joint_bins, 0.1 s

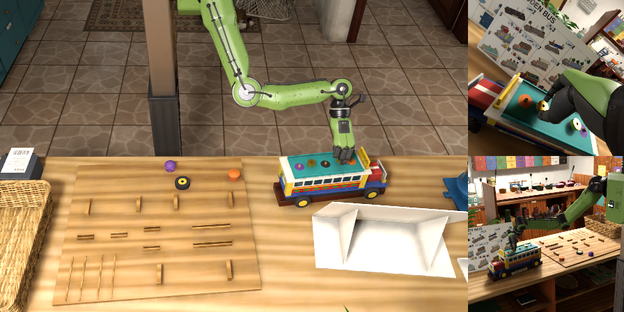R joints 16 39 84 -96 79, 471 -526 168, 0 -1 -100, 2 -100 1, 11, tips 14 29 125, 15 66 126, 7 44 69, -10 41 62. Torso joints 880. Base. Camera 1 -1477 1172, 9 69 -72, 100 -8 4

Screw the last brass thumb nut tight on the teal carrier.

128 128 128 128 128 43 127 128 128 129 128 128 128 128 128 128 128 128 128 128 128 128
